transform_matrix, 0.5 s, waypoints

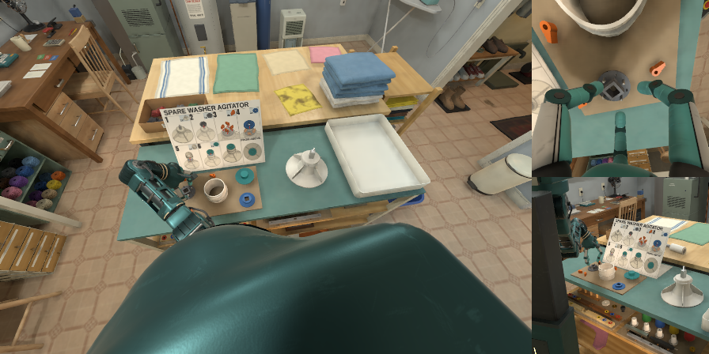R 564 98 72, 0 0 -100, -43 90 0, 58, tips 0 -37 152, 32 19 152, -32 19 152. Camera 88 -34 767, 43 -26 -86, -51 -86 0
matrix: -0.905 -0.426 -0.002 0.564 -0.426 0.905 -0.001 0.098 0.002 0.000 -1.000 0.072; gripper: 0.058; thumb: 0.000 -0.037 0.152; index: 0.032 0.019 0.152; middle: -0.032 0.019 0.152

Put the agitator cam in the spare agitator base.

matrix: -0.940 -0.341 -0.005 0.585 -0.341 0.940 0.000 0.099 0.005 0.001 -1.000 0.067; index: 0.033 0.019 0.152; middle: -0.033 0.019 0.152
